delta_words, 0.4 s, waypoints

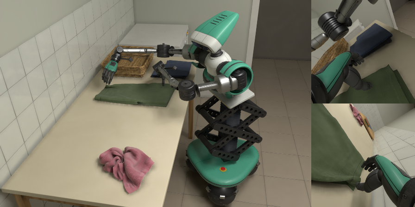R -352 977 1937, -35 92 -18, -8 -22 -97, 52, tips 15 13 124, 21 80 125, 4 81 125, -13 81 122, -28 83 109. L 18 1015 1996, 3 98 20, -11 20 -97, 73, tips 15 -3 124, 21 -90 125, 4 -91 125, -12 -91 122, -27 -91 109. Base. Camera 1046, -2 52 86, 100 4 0

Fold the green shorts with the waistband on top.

R right 53 up 76 away 15 tipaway 11 cw 17 tipright 10 open 1t500500500i500500500m500499500r500499500l500500500 L up 5 near 2 tipaway 0 close 1t500499500i500500500m500500500l500498500 B500500500
